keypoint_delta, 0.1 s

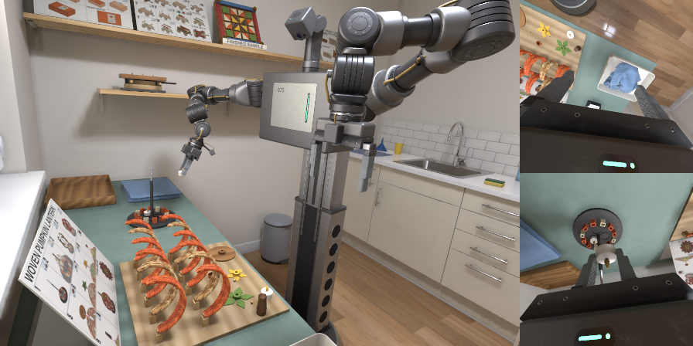R -325 357 1304, -38 91 -19, 45 0 -89, 34. L 175 158 601, 0 100 0, 65 0 -76, 110. Base. Camera 598, 2 25 97, 100 -7 0

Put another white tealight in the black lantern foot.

R478524502505501489497500507 L500500500500499501500499501 B500500500
